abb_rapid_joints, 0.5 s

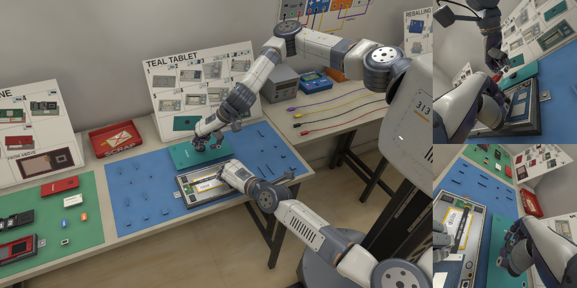R joints 65 78 -81 114 44 -62 71, 519 -405 56, 0 0 -100, 93 -37 0, 7, tips 18 31 106, 18 63 108, 6 43 74, -10 40 66, -21 39 60. L joints 59 0 -90 75 -148 11 -150, 497 -291 26, 18 -54 -82, -26 78 -57, 0, tips 21 -44 80, 17 -50 125, 6 -43 74, -10 -41 66, -22 -39 60. Torso joints 655. Base. Camera 768 273 772, -28 -67 -69, -92 39 0
T_ROB_R: MoveAbsJ [65.5,77.5,-80.9,113.7,43.8,-62.2,70.8], vmax, fine, tool0;
T_ROB_R: g_MoveTo 6.9;
T_ROB_R: Set_thumb [17.7,31.2,106.2];
T_ROB_R: Set_index [18.0,63.0,108.1];
T_ROB_R: Set_middle [6.4,43.1,74.3];
T_ROB_R: Set_ring [-9.8,39.9,66.2];
T_ROB_R: Set_little [-21.4,38.6,59.6];
T_ROB_L: MoveAbsJ [59.3,-0.2,-90.4,74.7,-148.4,11.4,-150.1], vmax, fine, tool0;
T_ROB_L: g_MoveTo 0.0;
T_ROB_L: Set_thumb [21.0,-44.1,80.5];
T_ROB_L: Set_index [16.8,-49.8,125.1];
T_ROB_L: Set_middle [6.1,-43.2,74.4];
T_ROB_L: Set_ring [-9.8,-40.5,66.0];
T_ROB_L: Set_little [-22.1,-38.9,59.7];
Set_torso [655.0];
Set_base [0.0,0.0,0.0];

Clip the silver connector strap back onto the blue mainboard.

T_ROB_R: Set_thumb [17.6,31.3,105.5];
T_ROB_R: Set_index [18.1,63.0,107.8];
T_ROB_R: Set_middle [6.4,43.2,74.4];
T_ROB_R: Set_ring [-9.9,39.9,66.4];
T_ROB_R: Set_little [-21.2,38.6,59.6];
T_ROB_L: MoveAbsJ [61.1,-0.5,-90.6,75.5,-147.2,12.9,-149.5], vmax, fine, tool0;
T_ROB_L: Set_thumb [21.1,-44.3,79.9];
T_ROB_L: Set_index [17.7,-47.4,124.1];
T_ROB_L: Set_middle [6.1,-43.2,74.3];
T_ROB_L: Set_ring [-9.9,-40.0,66.2];
T_ROB_L: Set_little [-22.1,-39.0,60.2];
Set_base [0.1,0.0,0.0];
